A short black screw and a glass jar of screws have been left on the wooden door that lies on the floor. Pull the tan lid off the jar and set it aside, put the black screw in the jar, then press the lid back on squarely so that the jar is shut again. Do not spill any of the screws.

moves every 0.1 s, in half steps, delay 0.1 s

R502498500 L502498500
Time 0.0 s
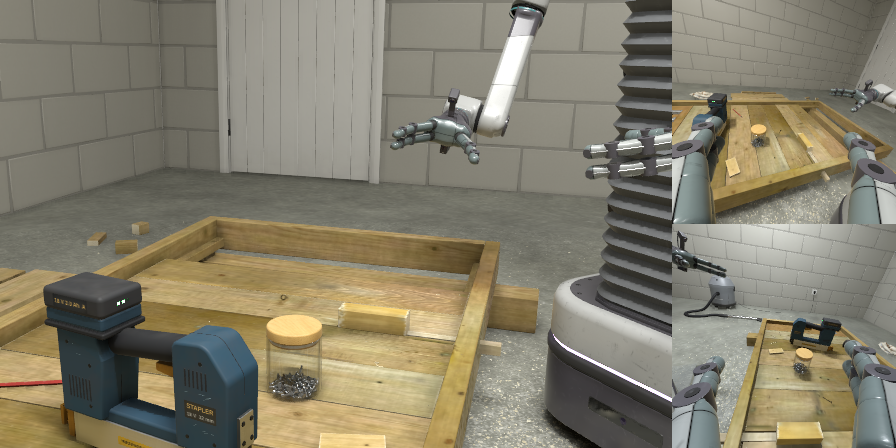C514 R547541567465520408407482532126t500425646i512574647m488574647e612446637 L584524450423518561560490579126t500575645i512426647m488426647e706459401

R502504502 L502504500
R504518502e490514501 L504520502e493514489
R504534502500500498500e482526504 L504536504502500498500e490530479
R502550500502500498500e480538502 L502552502e490544477
R500554500e480544498 L500556498e488548481
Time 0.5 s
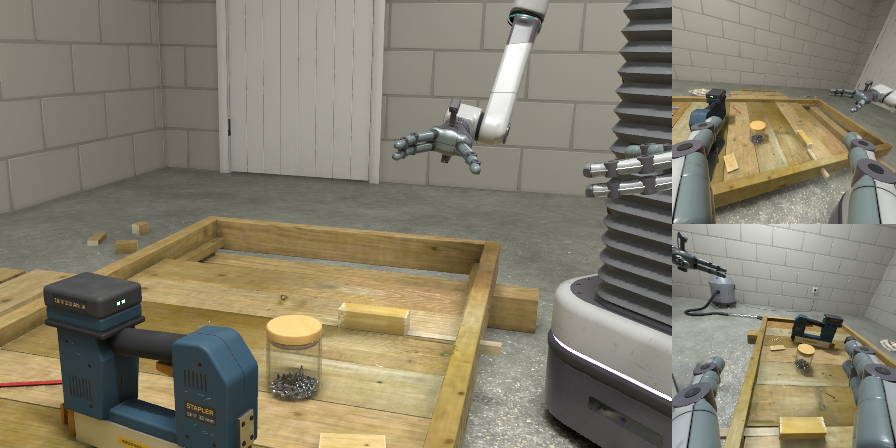C514 R548547567465521409407483532126t500425646i512574647m488574647e610450637 L585531451423518561560488579126t500575645i512426647m488426647e704462400

R502548500e482542498 L502548500e490546483
R504540500e484536500 L504540500e494542482
R500532502e486532501 L502532500e496538482
R500536500e484534500 L500536500e494540482
R498534498e482534500 L498534498e492540481
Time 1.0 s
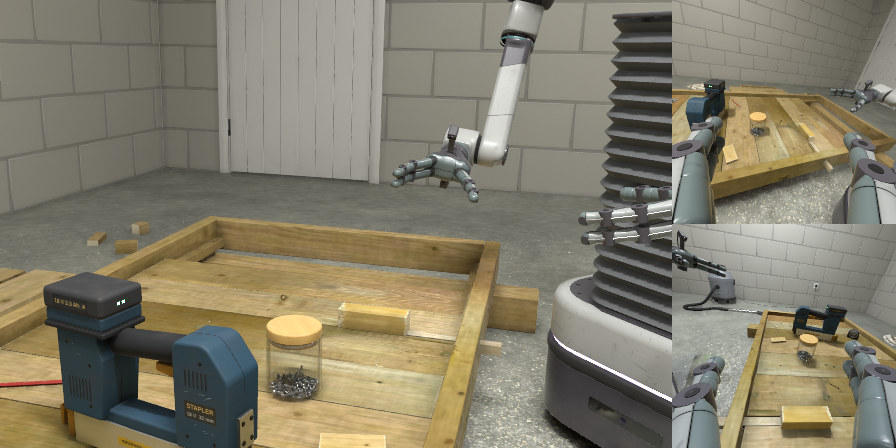C514 R548560567465521409407483532126t500425646i512574647m488574647e605460636 L585544451423519561560488579126t500575645i512426647m488426647e702474395

R498526498e482528504 L498524498500500502500e494536478
R498512498498500502500e482516506 L498510498498500502500e498526478
R498498498 L498498500498500502500e499510484
L500492500
hold
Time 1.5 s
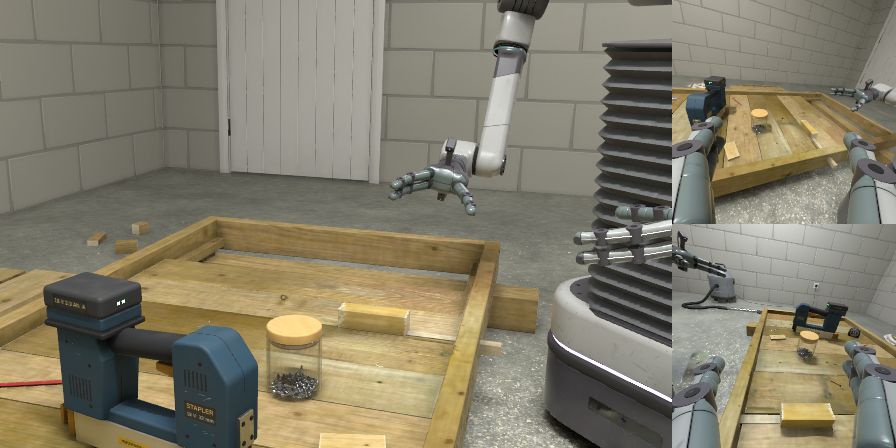C514 R547565566465520408407482532126t500425646i512574647m488574647e601465638 L584548450423518561560490579126t500575645i512426647m488426647e702481390

hold
R500500500
R495500494502502500500t500504500i500496500m500496500
R486500481506504495500t500510500i500490500m500490500
R473500464509506491500t500512500i500489500m500489500
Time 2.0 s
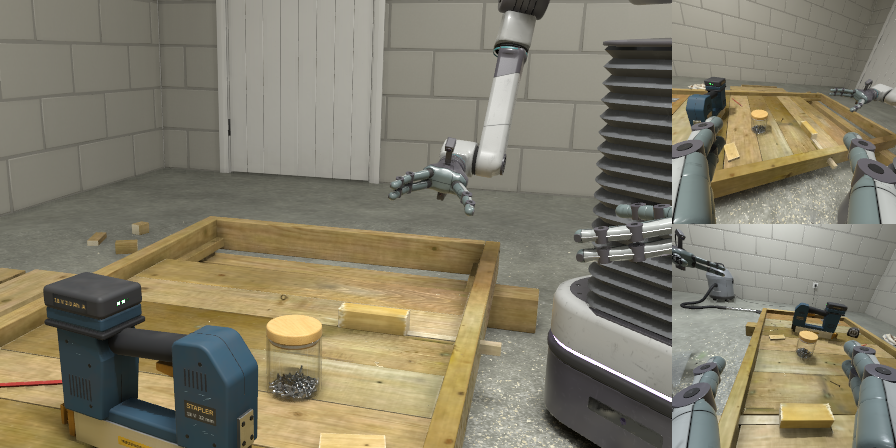C514 R546565566464521409407482532126t500427646i512571647m488571647e602465638 L584548450423518561560490579126t500575645i512426647m488426647e702481390

R457502446515510487500t500507500i500498500m500498500
R445504431521512484500t500508502i500494501m500494501
R441504423524514482500t500498500i500497500m500497500
R438504421524514482500t500500499i500497499m500497499
R438504419524514480500t500500498i500499499m500499499
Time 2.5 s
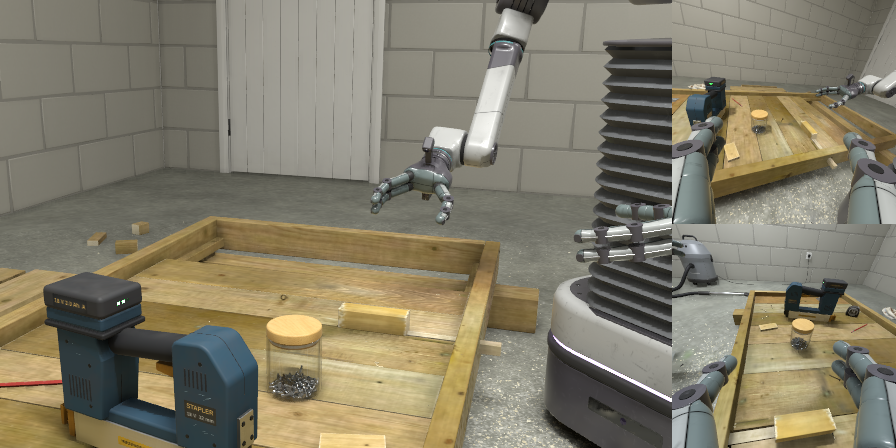C514 R533567549460540418409490539106t500438647i512561647m488561647e601467637 L584548450423518561560490579126t500575645i512426647m488426647e702481390

R436504420524516480500t500507501i500496501m500496501
R436504420524516480500t500499500i500499500m500499500
R438506421524514480500t500504501i500496501m500496501
R436504418526514479500t500512501i500490501m500490501
R436506422526514479500t500499499i500502499m500502499e455576426
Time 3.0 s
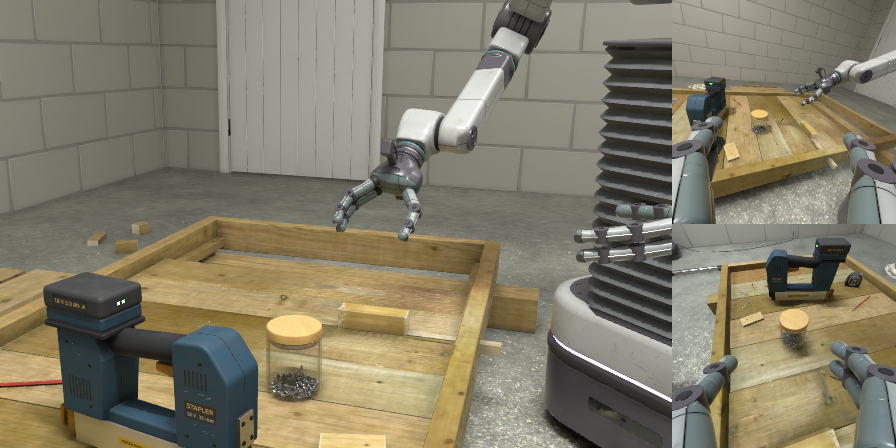C514 R515570528460564434414497550100t500440646i512558647m488558647e598482627 L584548450423518561560490579126t500575645i512426647m488426647e702481390

R436506422524514480500t500496499i500504499m500504499e442570415
R436510422524514480500e435566404
R439520423524514482500e432562392
R443536429522514482500e435552388
R452548442519512484500
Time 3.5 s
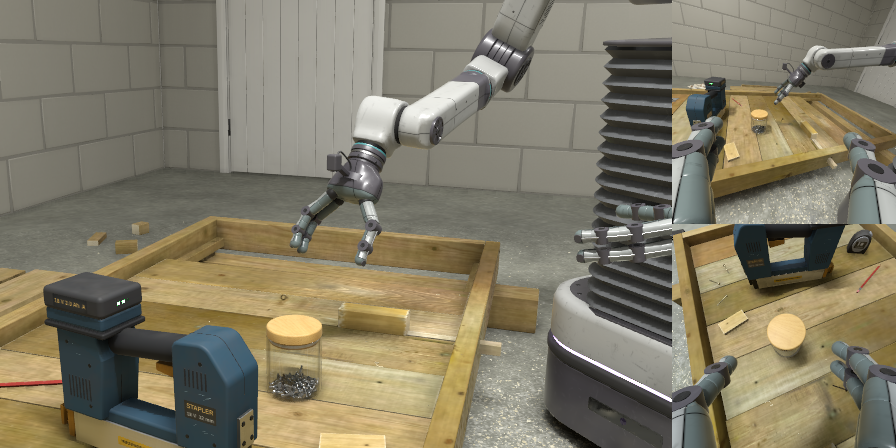C514 R498575507466583455420500561103t500439646i512560647m488560647e584501604 L584548450423518561560490579126t500575645i512426647m488426647e702481390

R466550459515508489500
R484544477509506493500
R491528487506504497500
R496512496
R500500500500500500500
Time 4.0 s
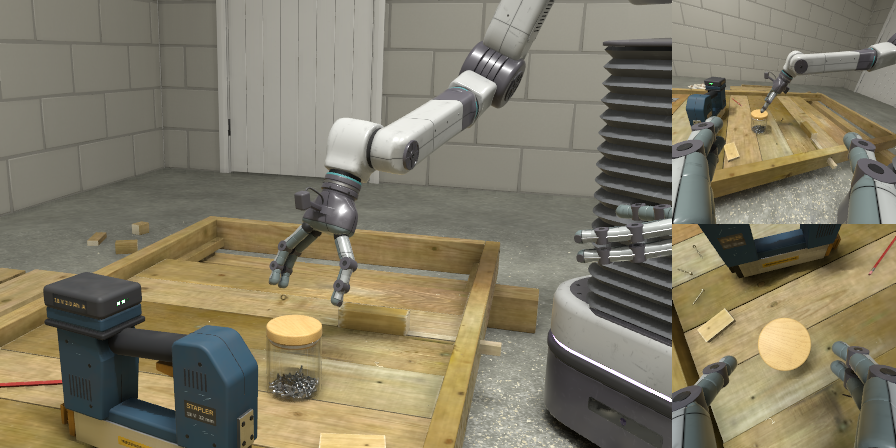C514 R491586499470589466424500565103t500439646i512560647m488560647e575507584 L584548450423518561560490579126t500575645i512426647m488426647e702481390

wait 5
R500496502
hold
hold
hold
R496514496t500501500i500499500m500499500
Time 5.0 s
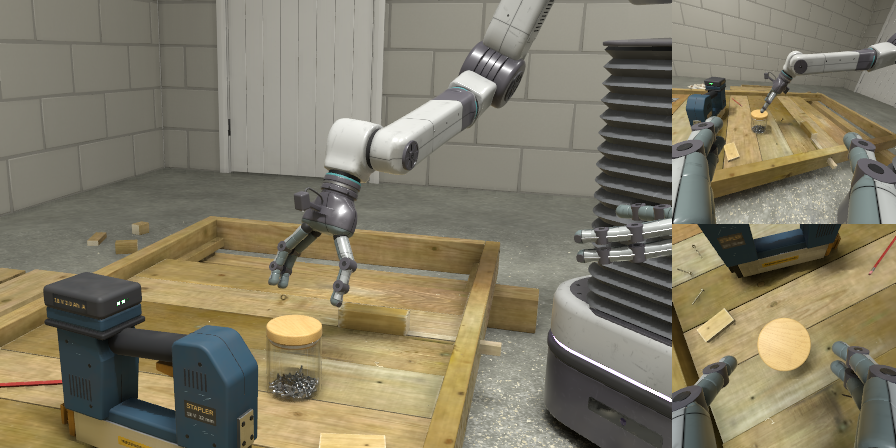C514 R491586499470589466424500565103t500439646i512560647m488560647e575507584 L584548450423518561560490579126t500575645i512426647m488426647e702481390

R491530489t500503500i500498500m500498500
R486540483t500505500i500495500m500495500
R484542483
R487538487i500496500m500496500
R491530489t500500501i500498500m500498500
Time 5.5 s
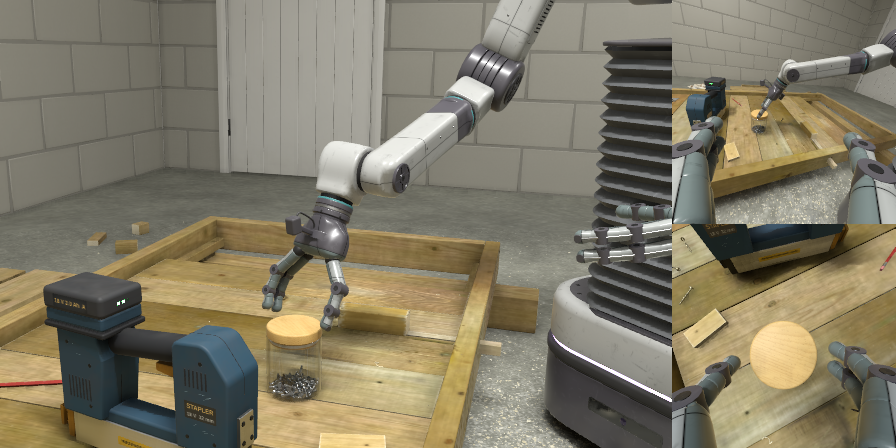C514 R488596496470589466424500565095t500444646i512556647m488556647e573508577 L584548450423518561560490579126t500575645i512426647m488426647e702481390

R493516493t500508501i500492501m500492501
Rt500501500i500499500m500499500
Rt500507500i500494500m500494500
Rt500498499i500500499m500500499
Rt500504499i500494499m500494499
Rt500508499i500495500m500495500
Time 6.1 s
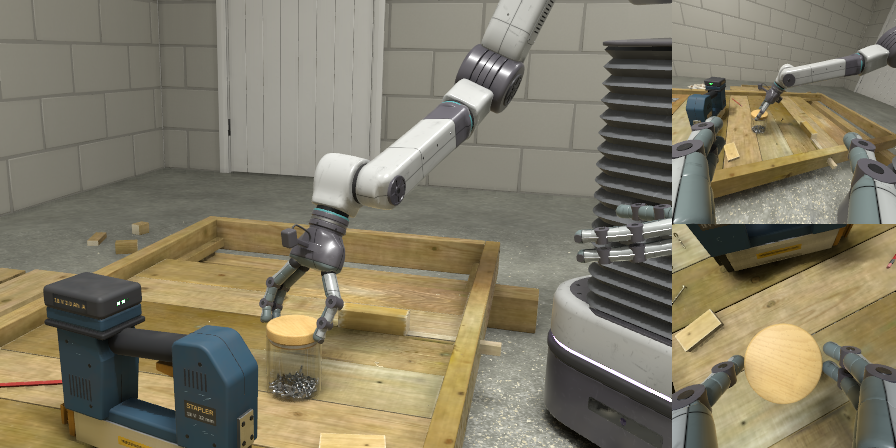C514 R487599495470589466424500565084t500448646i512549646m488549646e571509572 L584548450423518561560490579126t500575645i512426647m488426647e702481390

Rt500509499i500495500m500495500
Rt500499500i500499500m500499500
Rt500507500i500491500m500491500
Rt500518499i500484499m500484499
Rt500527497i500479498m500479498
Ri500481498m500481498
Rt500528497i500479498m500479498
hold
Ri500478498
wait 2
R500492500
R500488500
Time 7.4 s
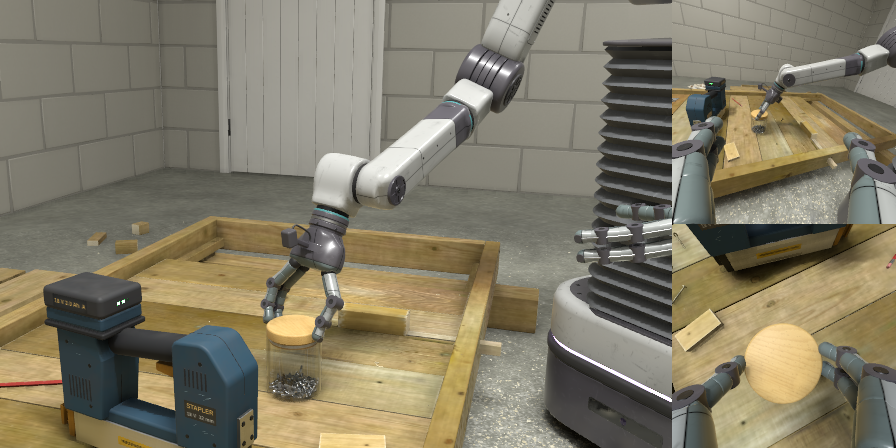C514 R487599495470589466424500565076t500451645i512545647m488545646e571509572 L584548450423518561560490579126t500575645i512426647m488426647e702481390

R500480500e493496507
R502476500
R502476502
R502478500
R500484502
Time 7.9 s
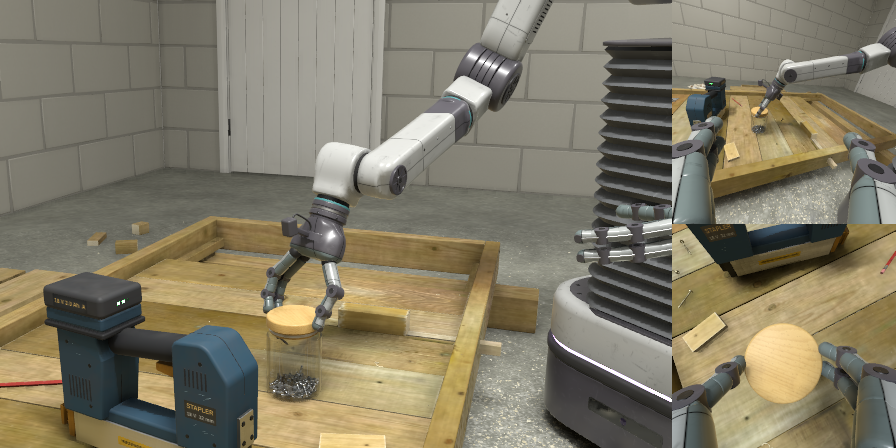C514 R487594495470589466424500565076t500451645i512545647m488545646e571508575 L584548450423518561560490579126t500575645i512426647m488426647e702481390

hold
hold
hold
R517490510
R536482525
R556482541
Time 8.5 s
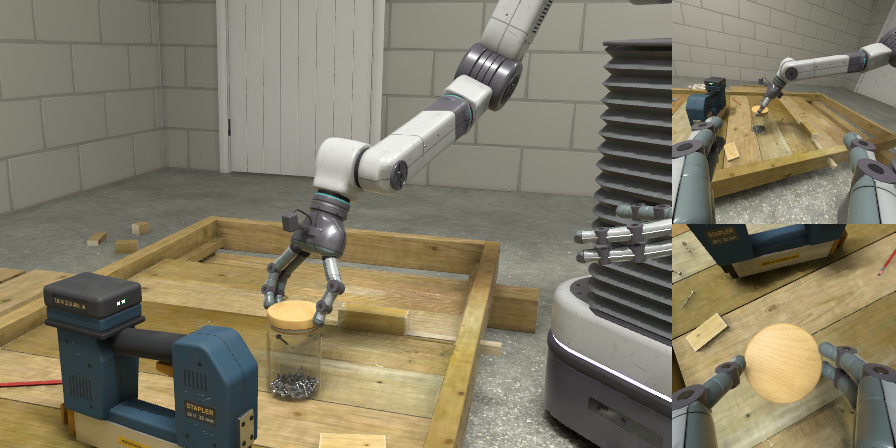C514 R488593495470589466424500565076t500451645i512545647m488545646e572508577 L584548450423518561560490579126t500575645i512426647m488426647e702481390

R571486552e549494568
R584496558e555488573
R584508560e556486565
R569540550
R549572534
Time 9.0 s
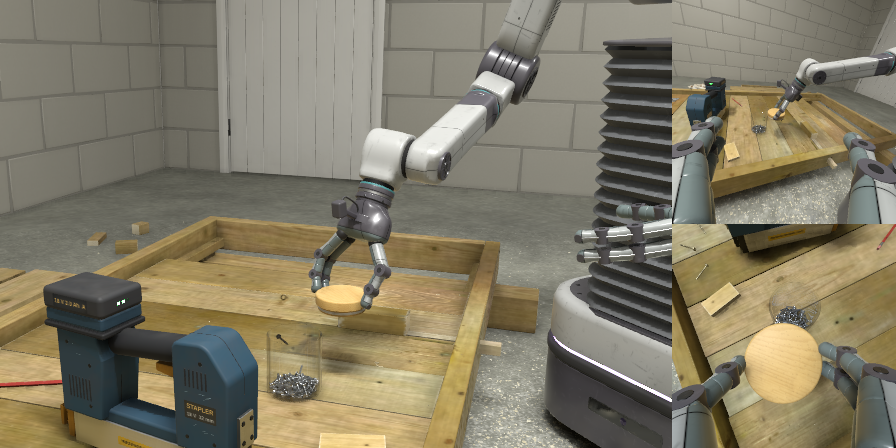C514 R507591509470589466424500565076t500451645i512545647m488545646e586506595 L584548450423518561560490579126t500575645i512426647m488426647e702480390

R526594518
R509596505
R502582500
R500560500e486512461
R500538502
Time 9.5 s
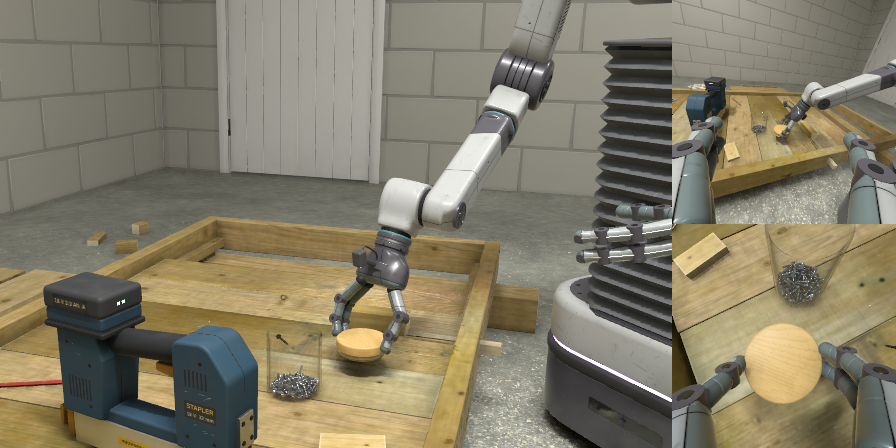C514 R514614513470589465424500565076t500451645i512545647m488545646e591510588 L584548450423518561560490579126t500575645i512426647m488426647e702481390

R500524502
R500510500
hold
hold
hold
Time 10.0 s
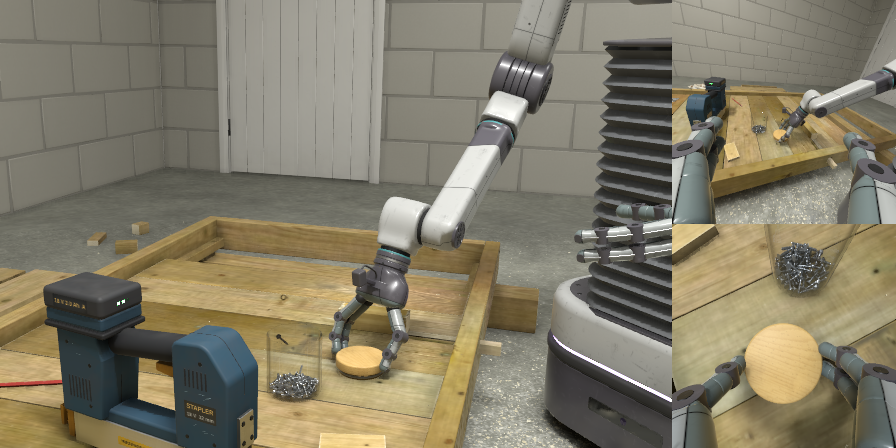C514 R514620514470589466424500565076t500451645i512545647m488545646e589511584 L584548450423518561560490579126t500575645i512426647m488426647e702481390

hold
Rt500525498i500481499m500481499
Rt500509502i500493502m500493502
Rt500493504i500510503m500511503
Rt500479501i500520501m500520501
R500500500t500478499i500525499m500525499
Rt500483498
Rt500492498i500511498m500511498
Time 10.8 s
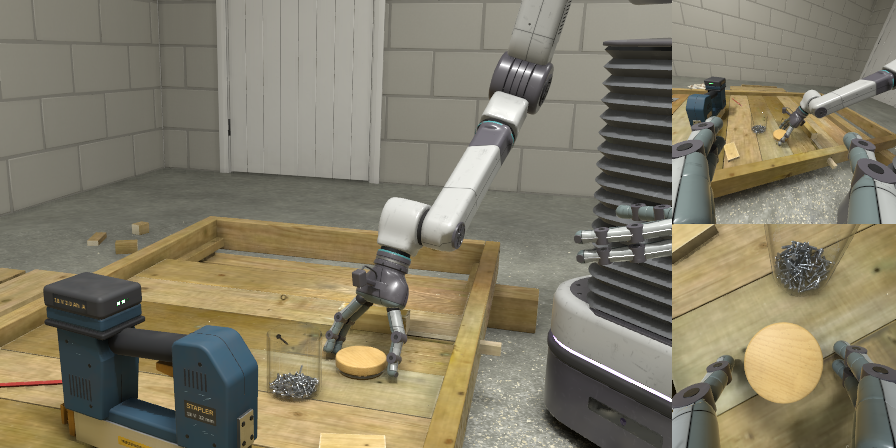C514 R514620514470589466424500565117t500432647i512567648m488566648e589511584 L584548450423518561560490579126t500575645i512426647m488426647e702481390

Rt500495499
Rt500495498m500503499
R500486500502498500500t500509499i500495499m500495499
R500466500504492502500t500512500i500489500m500489500
R498446502506486503500t500512500i500489500m500489500
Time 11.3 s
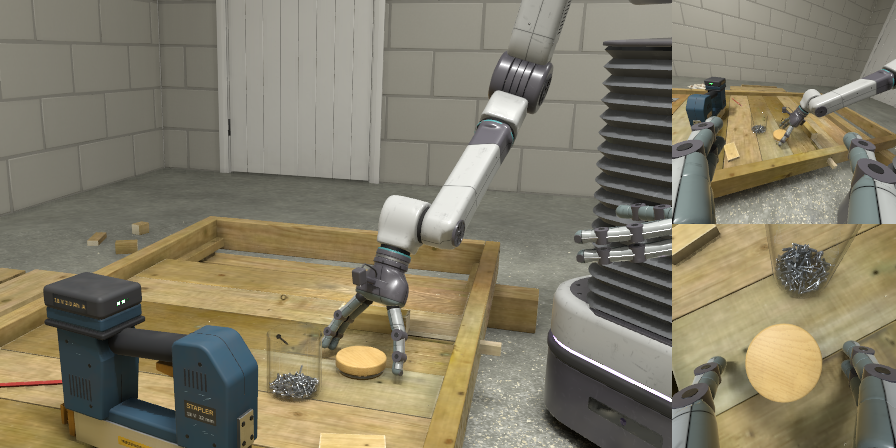C514 R514619513471589466424499564122t500430646i512570647m488570647e589511585 L584548450423518561560490579126t500575645i512426647m488426647e702481390

R492428505511480505500t500509500i500489500m500489500
R487428509515472505500t500507499i500490499m500489499
R479444516516468504500t500506500i500490500m500489500e447470539
R472470521516470504500t500505500i500489500m500489500e442474526
R464486523516470504500t500506500i500488498m500488497
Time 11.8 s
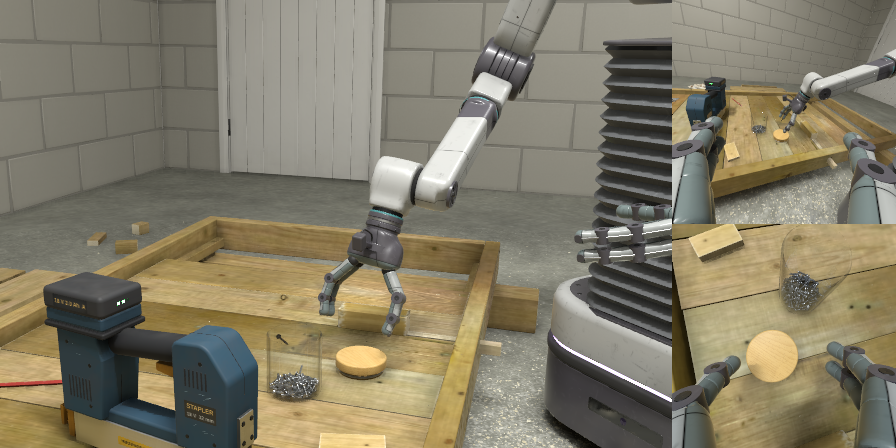C514 R510603516474592471411489545092t500444646i512553647m488552647e583505596 L584548450423518561560490579126t500575645i512426647m488426647e702481390

R464496525516468504500t500507500i500489495m500488494
R462494528517468506500t500508499i500488489m500488488
R462496528517468506500t500508498i500487486m500488487
R462496528516468504500t500508495i500489489m500489490
R462496528516470504500t500509492i500490494m500490495
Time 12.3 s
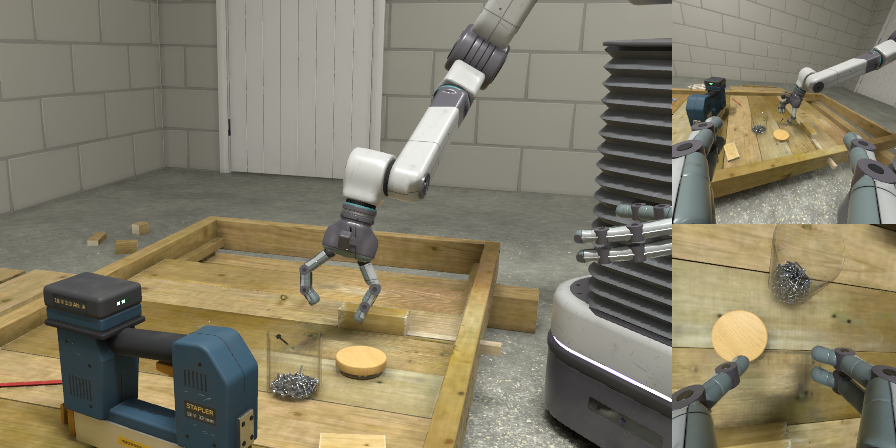C514 R500603523476595478403479514061t500454645i512533635m488533634e570499599 L584548450423518561560490579126t500575645i512426647m488426647e702481390

R462496526516470504500t500510488i500491498m500490498
R462496528517468506500t500512488i500489499m500489499
R462494526517468506500t500509492i500494500m500494500
R464496525517468506500t500507497i500494500m500495500
R462496528517468506500t500506499m500497500
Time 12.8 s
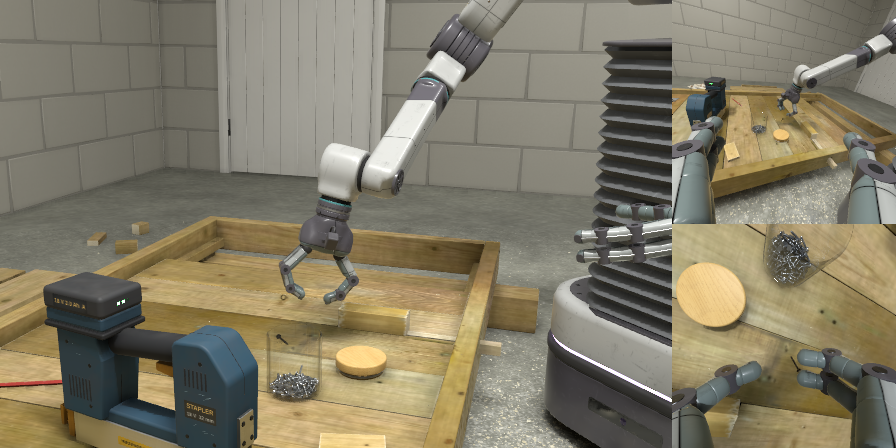C514 R490603530477596486405475483033t500470630i512520631m488520631e561495598 L584548450423518561560490579126t500575645i512426647m488426647e702481390

R462496528516468504500t500505500
R464496525516470504500t500508500
R464504525517470506500t500506500
R468518523515474507500t500505500
R479528516510482503500t500500499i500498499m500499499
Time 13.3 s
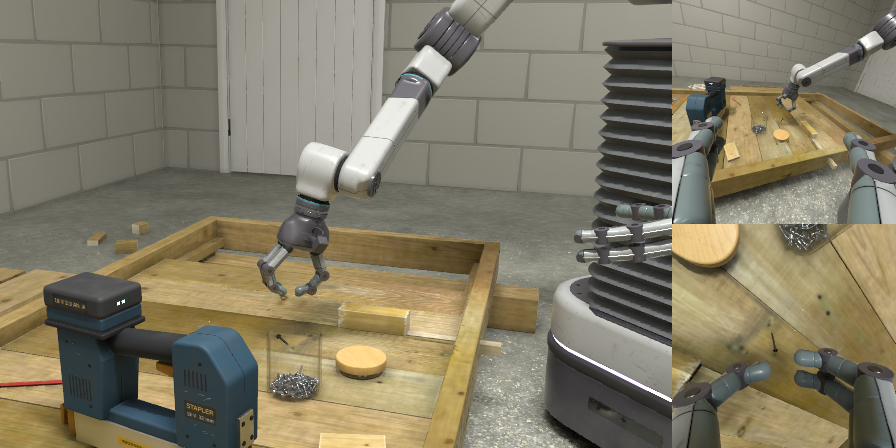C514 R480604538475597494416475453021t500479630i512517631m488517631e555492595 L584548450423518561560490579126t500575645i512426647m488426647e702481390

R491534509506490501500t500503498i500496498m500496498
R498526502t500501500i500499500m500499500
Rt500504499i500498499m500498499
R500498500t500501501i500502501m500502501
hold
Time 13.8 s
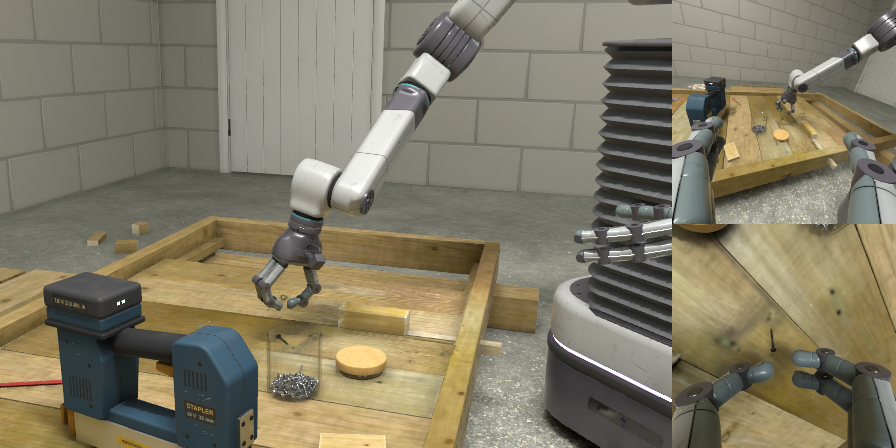C514 R478610539474596496419476446015t500482629i512515630m488515630e554495588 L584548450423518561560490579126t500575645i512426647m488426647e702481390

hold
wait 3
R502496500
Re493496495
hold
hold
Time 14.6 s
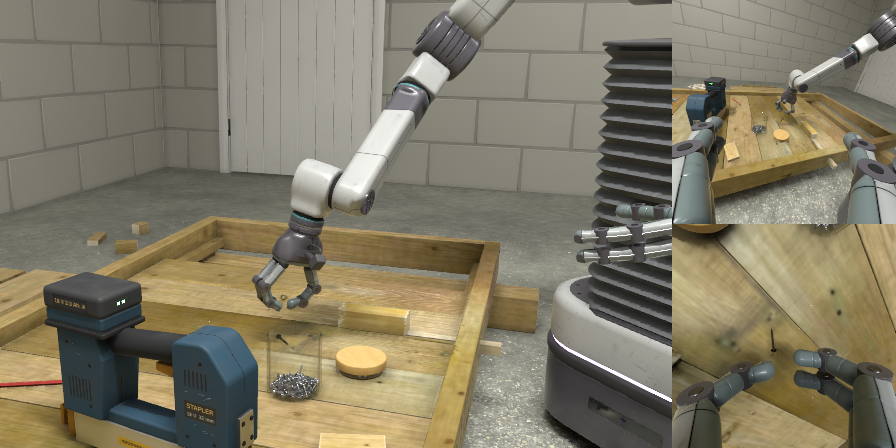C514 R478610539474596496419476446017t500482629i512517631m488517630e553494588 L584548450423518561560490579126t500575645i512426647m488426647e702481390

hold
R502516500502498500500
R500538500
R500552500504496502500
R500554502504496502500
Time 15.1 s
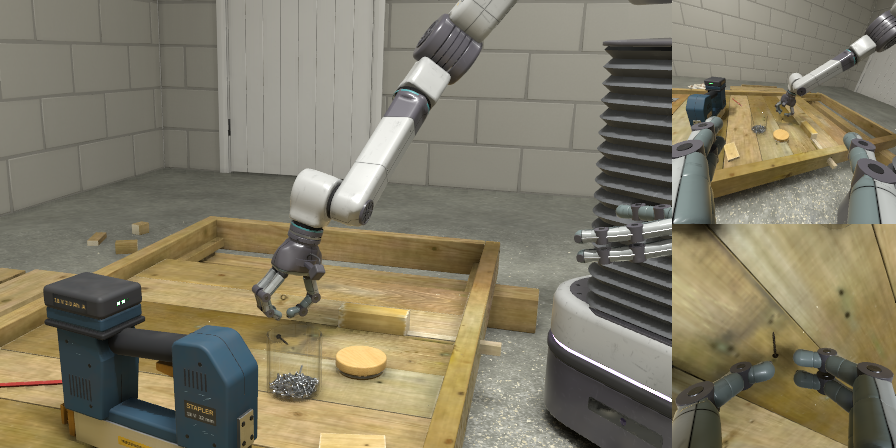C514 R478616540474597497420477445017t500482629i512517631m488517630e553496584 L584548450423518561560490579126t500575645i512426647m488426647e702481390

R502546500
R502528500502498502500t500503500i500497500m500498500
R502512502t500505500i500495500m500495500
R502504500t500505500i500495500
R502500500t500504500i500495500m500495500
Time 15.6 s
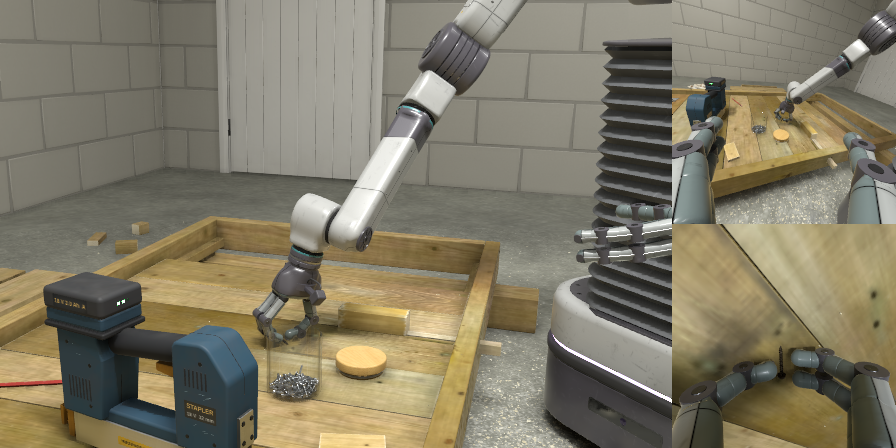C514 R478626540473596498421477443011t500486629i512514631m488514630e554500570 L584548450423518561560490579126t500575645i512426647m488426647e702481390

R502500500t500503500i500495500m500495500
Rt500503500i500495500m500495500
R502500502t500503500i500495500m500495500
R502500500t500504500i500495500m500495500
Rt500504500
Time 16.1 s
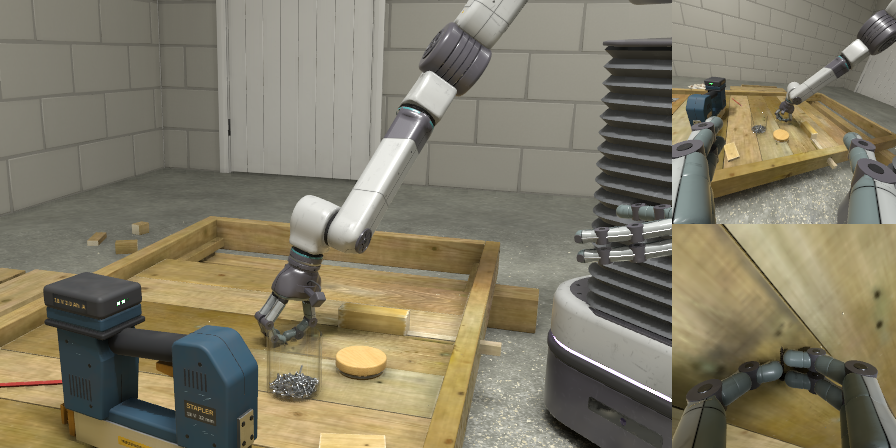C514 R478626540473596499421478443000t500490629i512507631m488507631e554500568 L584548450423518561560490579126t500575645i512426647m488426647e702481390

Rt500500499i500499499m500499499
Rt500502498i500498498m500497497
Rt500504497i500497497m500495496
hold
Ri500497498
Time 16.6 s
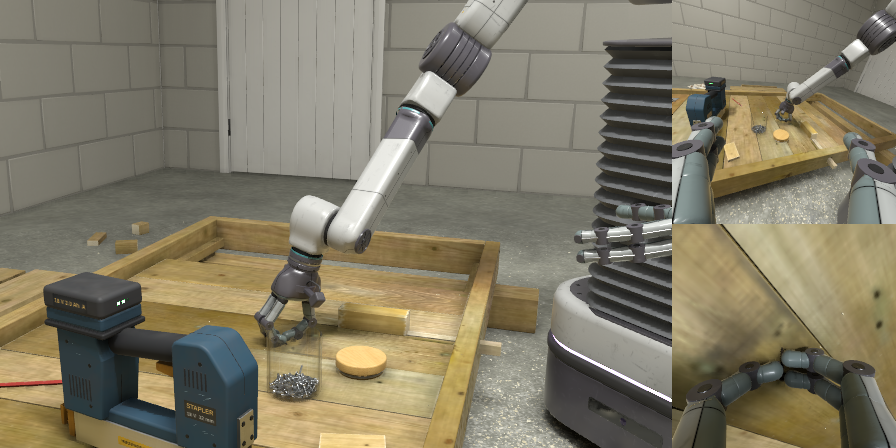C514 R478627540473596499421477443000t500490629i512506630m488507631e554500568 L584548450423518561560490579126t500575645i512426647m488426647e702481390

R504492500
R504484500
R502476502i500497499
R502474502
R500472500
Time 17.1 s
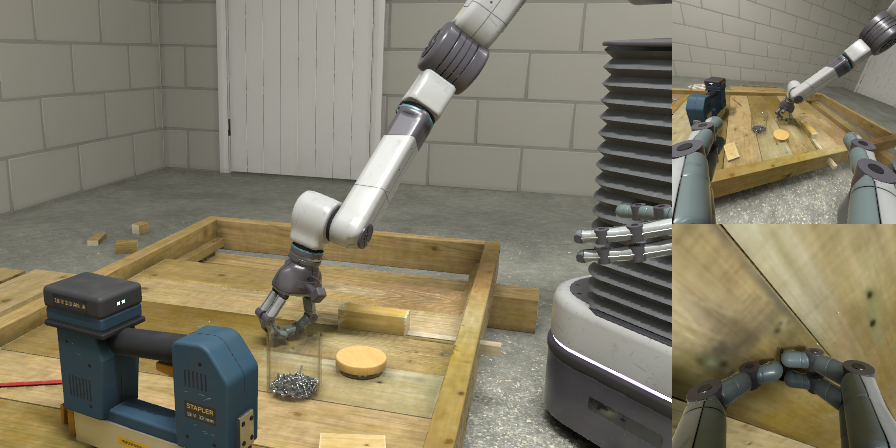C514 R478624540473596499421477443000t500490629i512506630m488507630e554500572 L584548450423518561560490579126t500575645i512426647m488426647e702481390

R502470500
R502474502
R502480500
hold
hold
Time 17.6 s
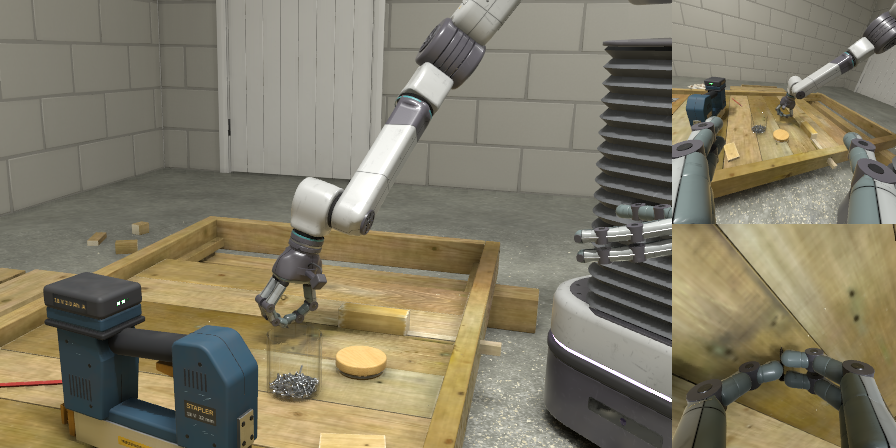C514 R478618539473596498421477443000t500490629i512506630m488507630e554498580 L584548450423518561560490579126t500575645i512426647m488426647e702481390

R500496502
hold
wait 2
R502478500500502498500
R502456500500504498500
R500434500500506498500e488474547
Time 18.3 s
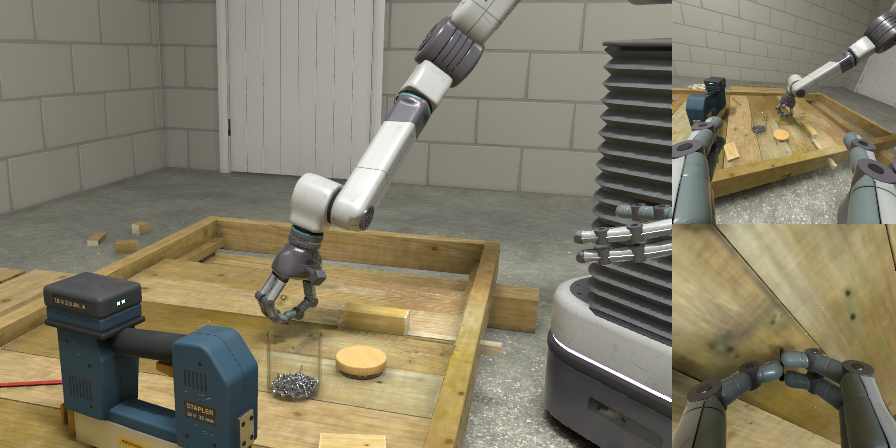C514 R478615540474597499421478444000t500490629i512506630m488507630e554497582 L584548450423518561560490579126t500575645i512426647m488426647e702481390

R502420498500508496500e485468552
R502410484497512494500e486468540
R507414465497518492500e488478517
R510438441497524488500e486498481
R515470424497530486500e487516447
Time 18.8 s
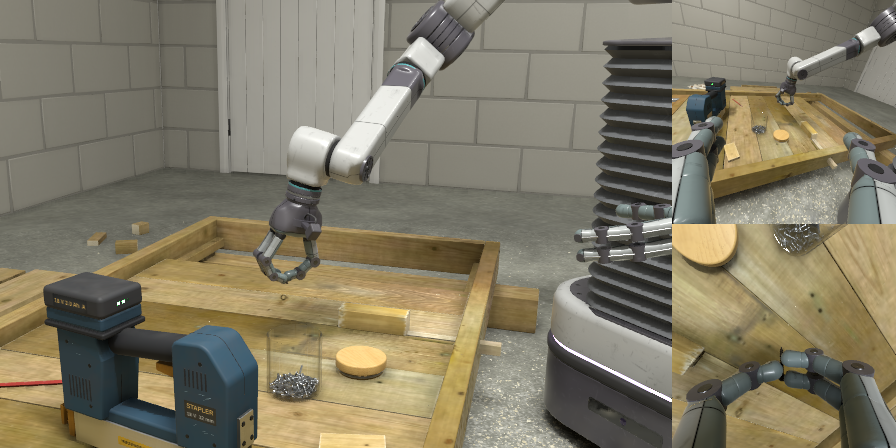C514 R479595534478598500413481454000t500490629i512506630m488507630e551490594 L584548450423518561560490579126t500575645i512426647m488426647e702480390

R514486416497532486500
R514490412497532486500
R516498414497530486500
R516498410497530486500
R515496420499528488500
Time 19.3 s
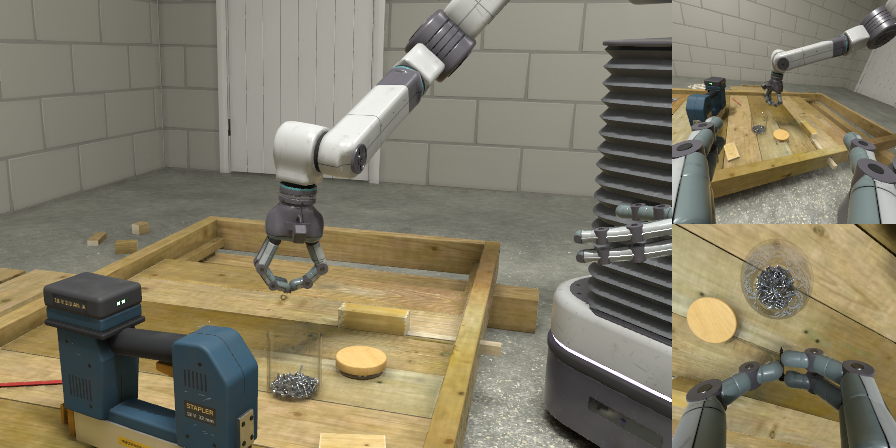C514 R483593512492600501402492481000t500490629i512506630m488507630e549494577 L584548450423518561560490579126t500575645i512426647m488426647e702481390

R514496430499524490500
R509496449497518492500
R507496463497514494500
R504496484
hold
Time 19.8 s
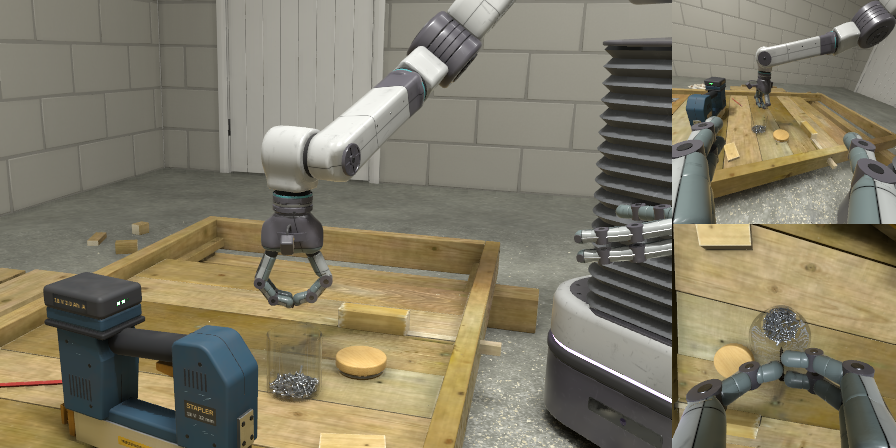C514 R486593497500600500400500499000t500490629i512506630m488507630e548496561 L584548450423518561560490579126t500575645i512426647m488426647e702480390

hold
hold
R501510494t500506496i500498499
R501524488
R501536486
R499540490
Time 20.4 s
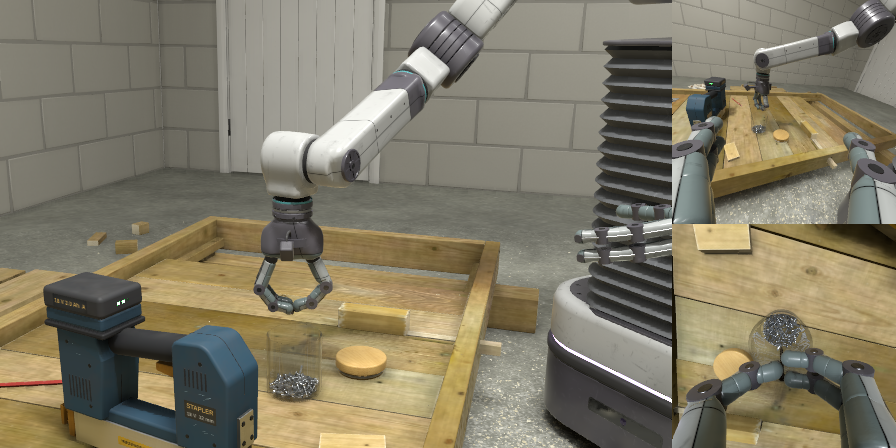C514 R486596495500600500400500499000t500490629i512506631m488507630e548496556 L584548450423518561560490579126t500575645i512426647m488426647e702480390

R499534494
R502524498t500504497i500499499m500496498
R502510502t500501499i500499500m500499499
R502500502t500499500i500501500m500501500
Rt500498500m500502500
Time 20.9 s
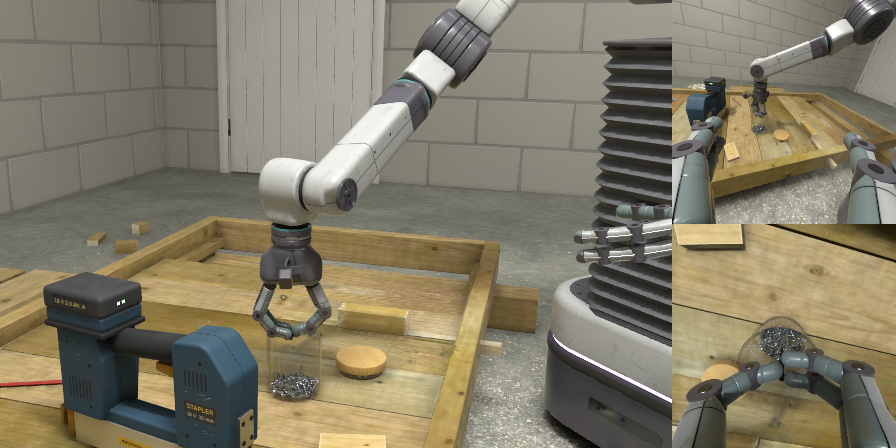C514 R485604493500600500400500499000t500490629i512506631m488507630e549496546 L584548450423518561560490579126t500575645i512426647m488426647e702480390

Rt500497500i500503500m500503500
Rt500494500i500508500m500506500
Rt500496500m500506500
hold
hold
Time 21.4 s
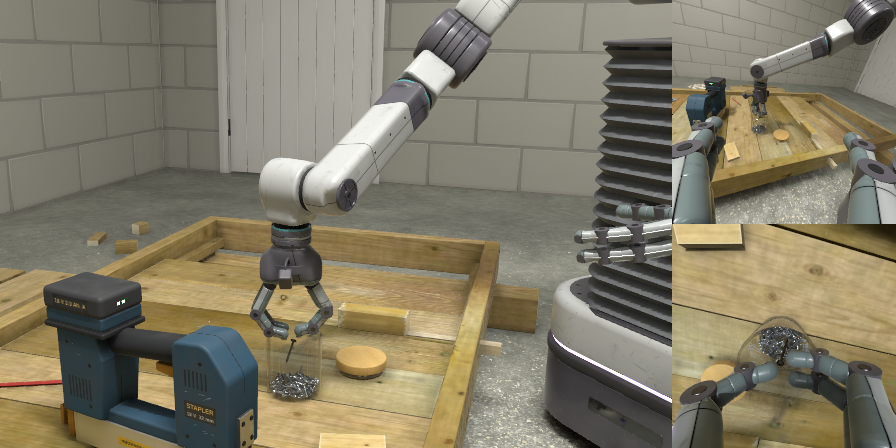C514 R485604493500600500400500499010t500485629i512512631m488512630e549496546 L584548450423518561560490579126t500575645i512426647m488426647e702480390

hold
hold
hold
hold
hold
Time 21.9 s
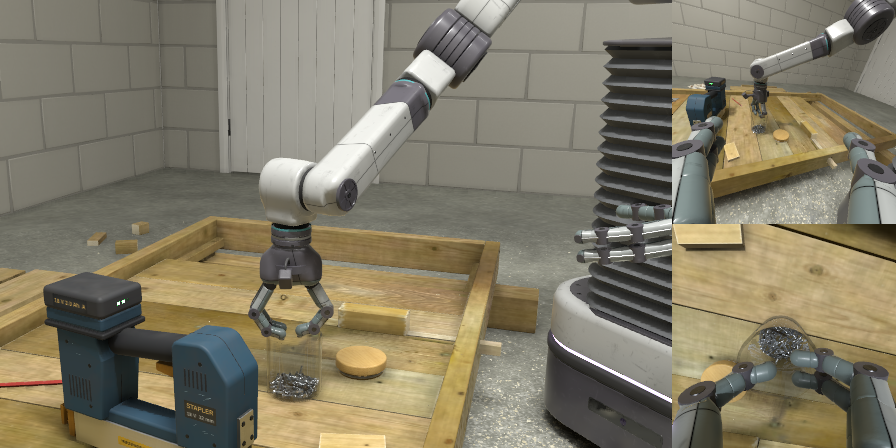C514 R485604493500600500400500499013t500484629i512514631m488515630e549496546 L584548450423518561560490579126t500575645i512426647m488426647e702480390

hold
hold
hold
hold
hold
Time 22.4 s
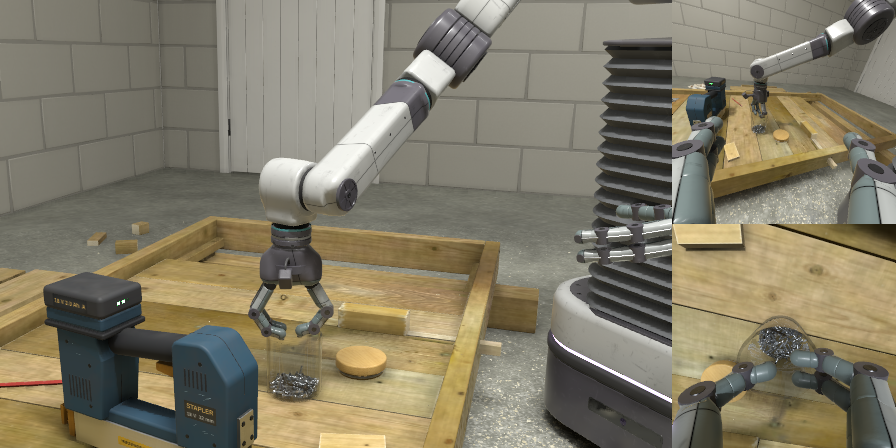C514 R485604493500600500400500499013t500484629i512514631m488515630e549496546 L584548450423518561560490579126t500575645i512426647m488426647e702480390

hold
R502482504498504500500t500497500i500503500m500503500e494500521
R504468504494508503500t500491501i500509500m500509500e494504543
R509460507492512503500t500486501i500514500m500514500e501508558
R515460511490514503500t500483503i500518503m500517503
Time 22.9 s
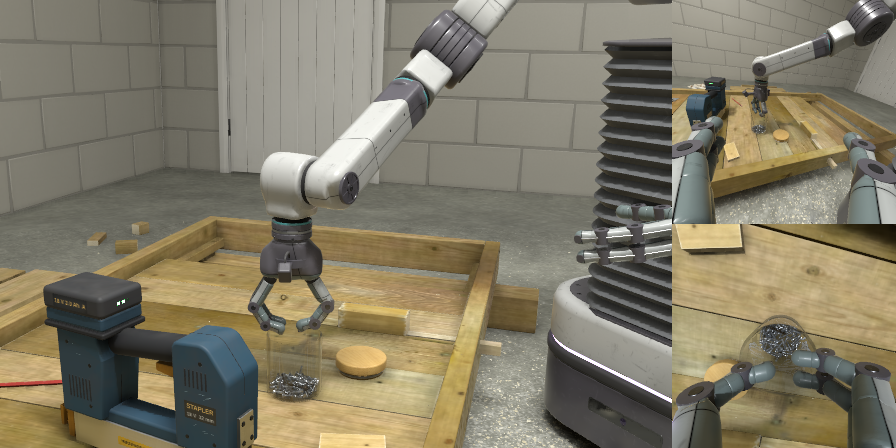C514 R485601494499600499400499502018t500482629i512517631m488517630e549496552 L584548450423518561560490579126t500575645i512426647m488426647e702481390

R524474520488518503500t500484508i500519511m500518511
R533486527484522505500t500483515i500515514m500514514
R539496530484522505500t500481513i500517512m500517512
R541500532484522505500t500481507i500516506m500517506
R541500532484522505500t500486502i500516503m500516503
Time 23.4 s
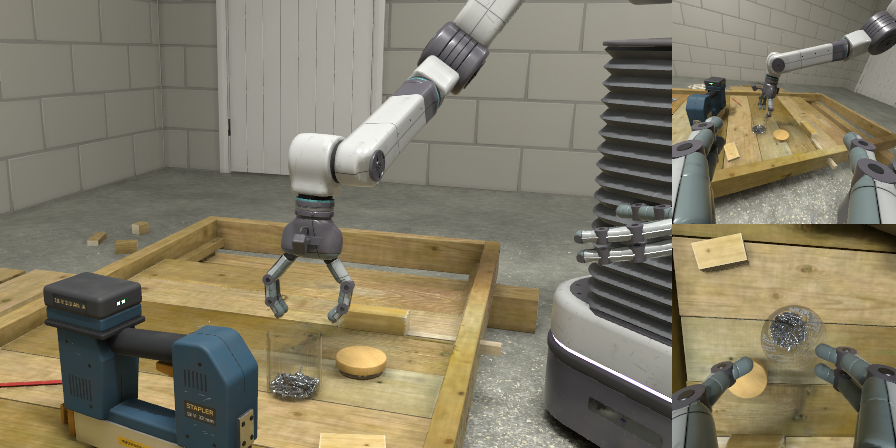C514 R492596499493599488402496520070t500455644i512543644m488542644e555500573 L584548450423518561560490579126t500575645i512426647m488426647e702481390

R541502532486522505500m500511501
R541502532486522503500t500496500i500506500m500506500
R543502532484522503500t500498500
R541500532484522505500e545500554
R543502532484522505500e547498550
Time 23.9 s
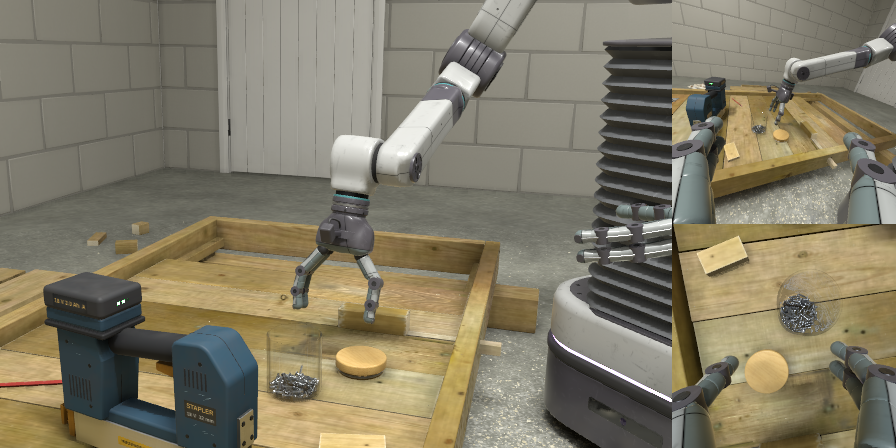C514 R503596507486596477408496540101t500441646i512559647m488559647e567502589 L584548450423518561560490579126t500575645i512426647m488426647e702481390

R541502530484522505500e552500541
R543502532484522505500e558500539
R541506532486522505500e559502531
R539514530486520505500e560504520
R532528521490516505500e551510503
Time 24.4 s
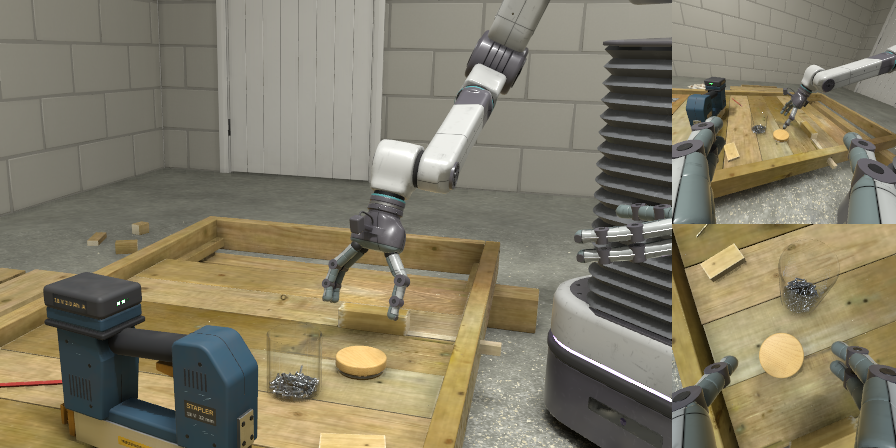C514 R514598515475592468419498558102t500440646i512559647m488559647e582502601 L584548450423518561560490579126t500575645i512426647m488426647e702481390

R519538512494510505500
R509538507496506502500
R502526504
R502512500
R502502500
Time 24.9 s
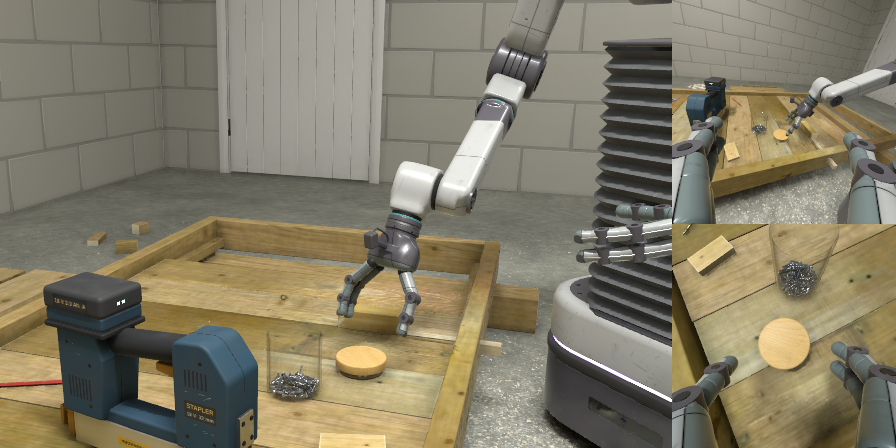C514 R518606518470589466424500565102t500440646i512559647m488559647e591505600 L584548450423518561560490579126t500575645i512426647m488426647e702481390

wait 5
R500498500
hold
R500498498
R500498500
hold
R500500500
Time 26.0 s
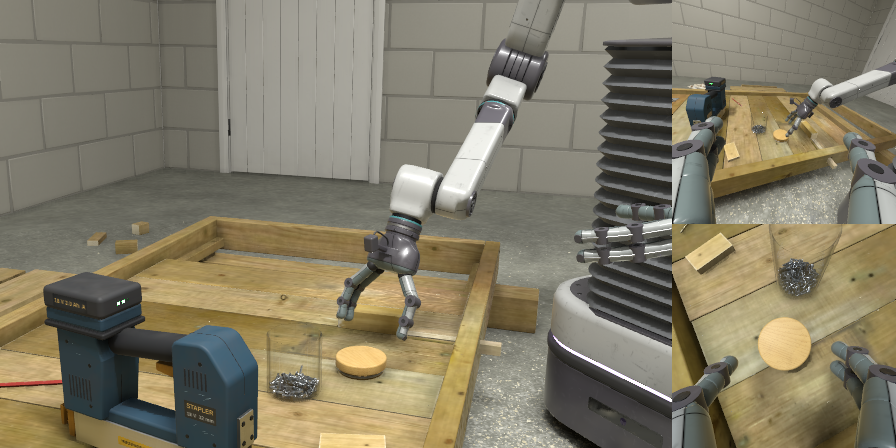C514 R518607518470589466424500565102t500440646i512559647m488559647e591505599 L584548450423518561560490579126t500575645i512426647m488426647e702481390

R495514492
R489530487t500504500i500498500m500497500
R484540483t500505500i500496500m500495500
R484542481i500496500
R486538483i500498500m500498500
